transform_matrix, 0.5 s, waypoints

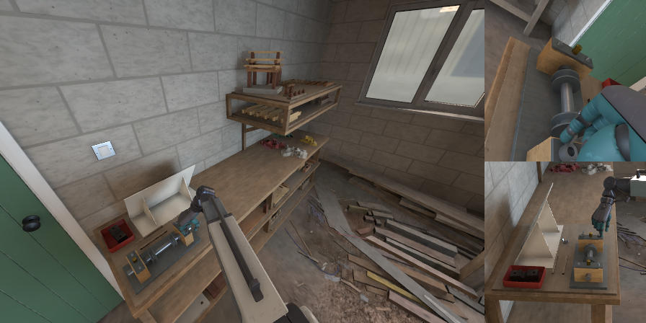R 627 -22 923, 0 0 -100, 27 96 0, 23, tips 15 16 122, 16 72 123, 7 36 86, -8 31 78, -18 32 70. Base. Camera 23 115 1685, 66 -53 -53, -62 -78 0
matrix: -0.962 0.275 0.000 0.627 0.275 0.962 -0.003 -0.022 -0.001 -0.003 -1.000 0.923; gripper: 0.023; thumb: 0.015 0.016 0.122; index: 0.016 0.072 0.123; middle: 0.007 0.036 0.086; ring: -0.008 0.031 0.078; little: -0.018 0.032 0.070
base: 0.000 0.000 0.000

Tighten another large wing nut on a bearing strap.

matrix: -0.962 0.274 0.001 0.649 0.274 0.962 0.000 -0.058 -0.001 0.000 -1.000 0.923; gripper: 0.027; thumb: 0.015 0.015 0.122; index: 0.015 0.081 0.123; little: -0.017 0.032 0.070
base: 0.000 0.000 0.001
